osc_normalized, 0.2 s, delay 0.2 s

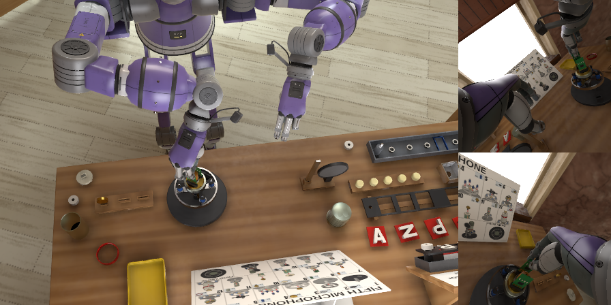R 552 -21 212, 10 -3 -99, 77 -64 10, 0, tips 14 42 124, 24 52 126, 6 54 125, -10 42 57. L 474 230 243, 20 -8 -98, -91 35 -21, 46, tips 15 -16 124, 24 -77 125, 6 -77 125, -10 -40 66. Base. Camera 988 -22 1147, -45 10 -89, 17 99 3

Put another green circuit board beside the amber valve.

[-0.004, 0.004, -0.030, -0.005, -0.001, -0.003, 1.00, 0.000, 0.000, 0.000, 0.000, 0.000, 0.000, 0.000, 0.000, 0.000, 0.000, 0.000, 0.000, 0.000, 0.000, 0.000, 0.000, 0.000, 0.000, 0.03, 0.000, 0.000, 0.000, 0.000, 0.000, 0.000, 0.000, 0.000, 0.000, 0.000, 0.000, 0.000, 0.000, 0.000, 0.000]
